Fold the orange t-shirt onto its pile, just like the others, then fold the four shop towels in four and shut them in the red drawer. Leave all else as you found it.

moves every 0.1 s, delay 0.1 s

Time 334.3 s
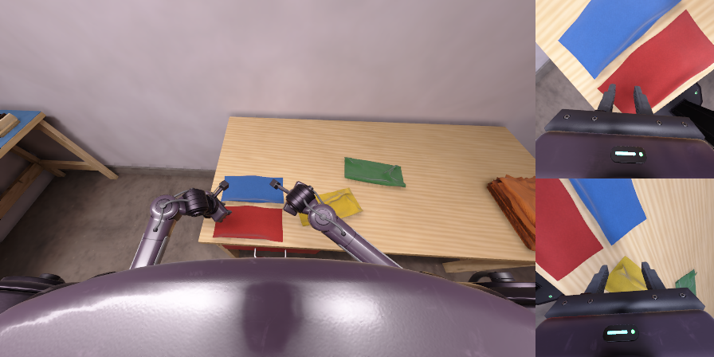C558 R526663326504590543548461579060e587616238 L458672317522594528569506427032e422619223 E500558

R506493502498506502500 L513500493492489490500
R506493502498506502500 L513500493492488490500
R506493503498506503500 L513500493492488490500e512502507
R506493503498506503500 L513500493492488490500e501501507
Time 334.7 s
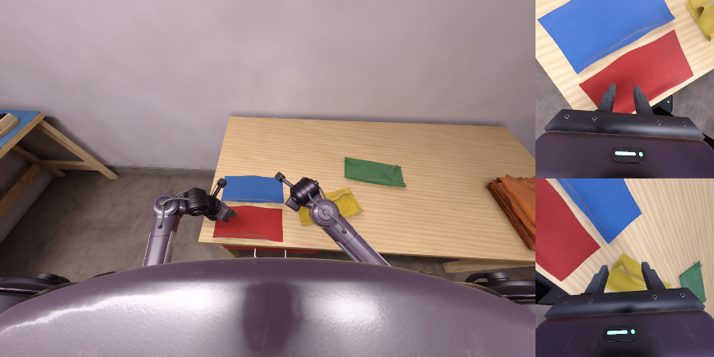C558 R529661327504592539556465575060e582619234 L464673315532592521580486441032e433622226 E500558

R506494501498506502500 L511501493492488490500e495500506
R506494502498506502500 L512500493492488490500e493500504
R506493502498506503500 L513500493492488490500e493499503
R506493502498506503500 L513500493492488490500e493499501
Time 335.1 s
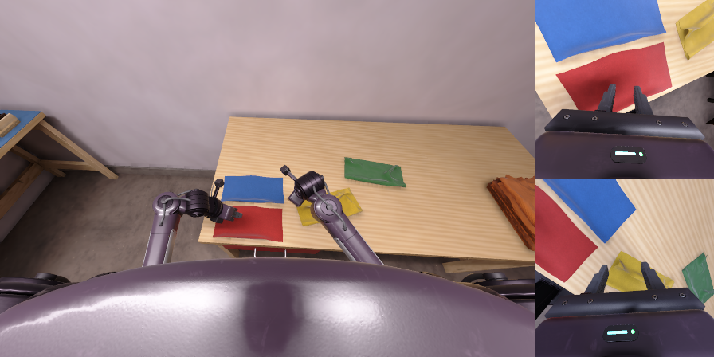C558 R531658328504593536564470571060e576620232 L470673312542589517586467460032e433622227 E500558

R506494502498506503500 L512500494492488490500e492498499
R506493502498506503500 L513499494492488489500e492498498
R506493502497506502500 L513499494493489489500e493498496
R506493502497505502500 L512500493493489490500e493498495
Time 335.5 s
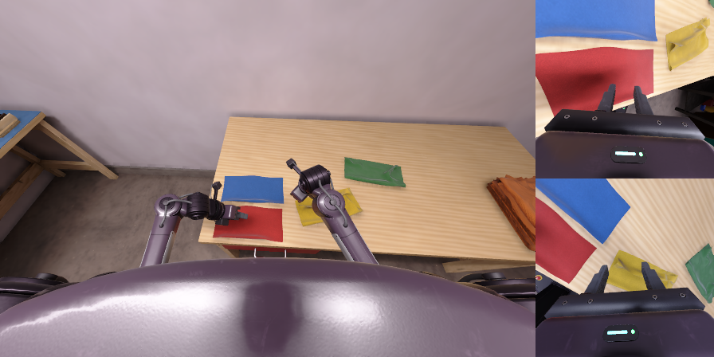C558 R534655330502595532572476565060e570622231 L475673310553584515584450481032e429621227 E500558

R506494502498505503500 L513500493492488490500e493498494
R506494502498506503500 L513499494492488490500e494498494
R506493502498506502500 L512499494492488490500e495498493
R506493502498506502500 L512499494492488490500e495498492
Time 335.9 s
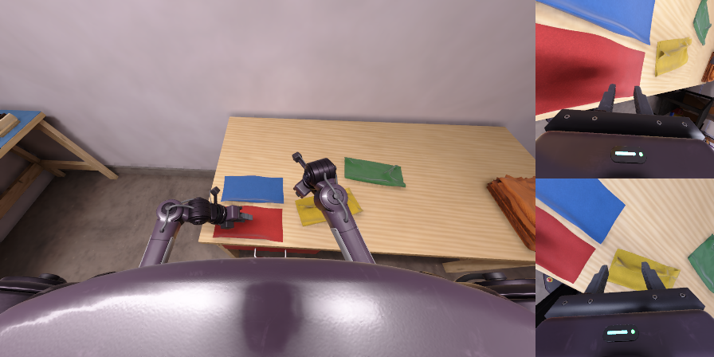C558 R537653331501596528578481560060e565623232 L481673307562577515577437503032e427620224 E500558

R506494502498506503500 L512499495493489490500e495498492
R504496501 L507499497496493494500e497498495
hold
L501499499
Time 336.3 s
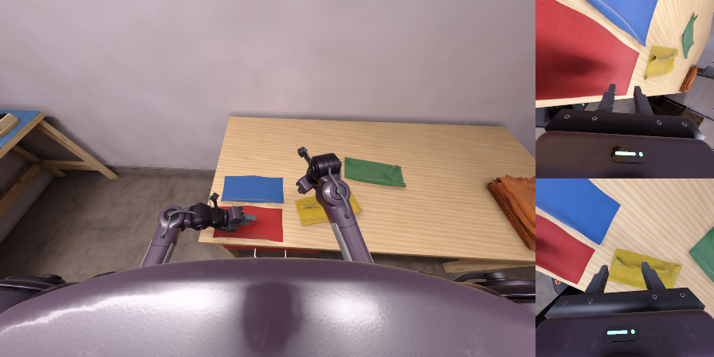C558 R538651332500597526582485555060e562623234 L484673306568571518569430518032e425620220 E500558

hold
hold
B499498504
B498494512
B496489520
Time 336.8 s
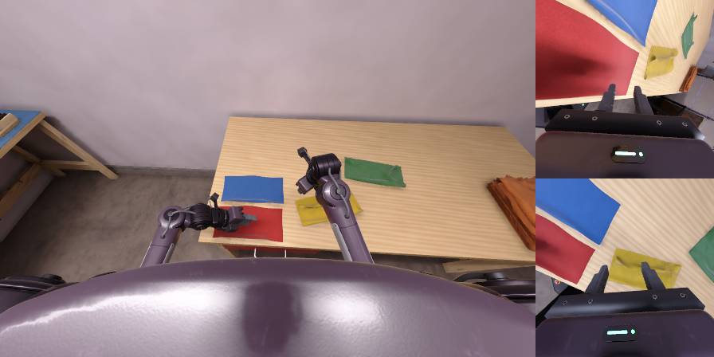C558 R538651332500597526582485555060e562623234 L485673306568571518569430518032e425619220 E500558

B495485528
B494481535
B493476542
B491472550
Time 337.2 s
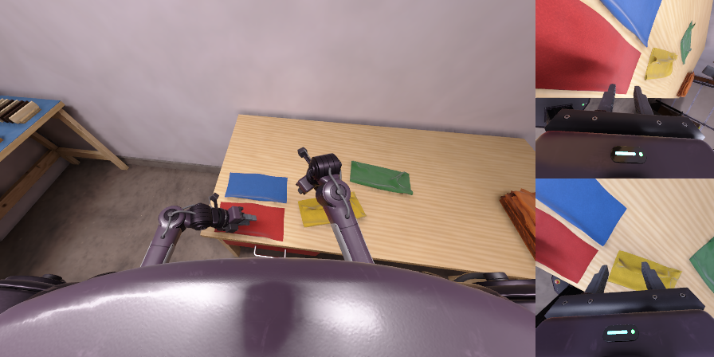C558 R539651332500596526582485555060e563623234 L485673306568571518569429518032e425619220 E500558

B491470556
B490467562
B489463567
B489461571
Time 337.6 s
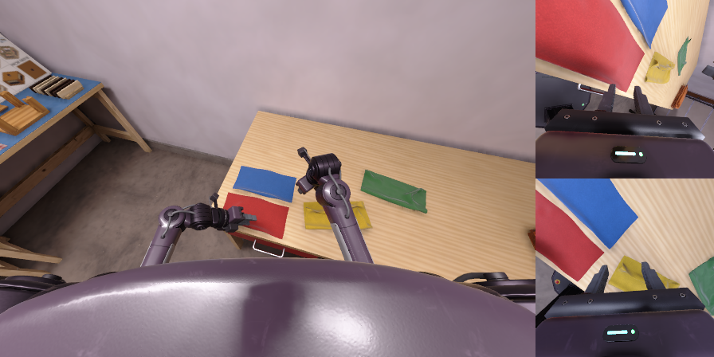C558 R539651332500596526582485555060e562623234 L485673306568571518569429518032e425619220 E500558

B489459575
B488457578
B488456580
B488456581
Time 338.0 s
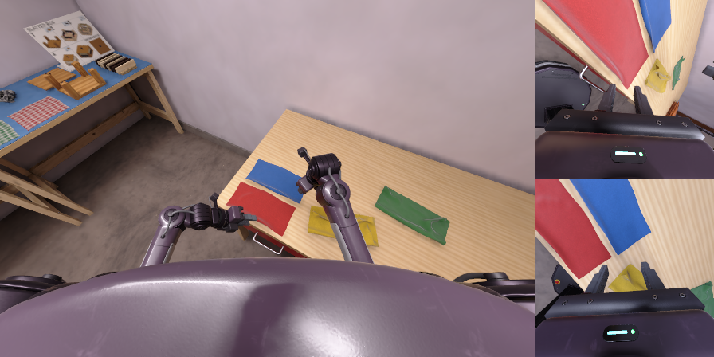C558 R539651332500597526582485555060e562623234 L485673306568571518569430518032e425620221 E500558

B488455582
B488455582
B488456580
B488457578
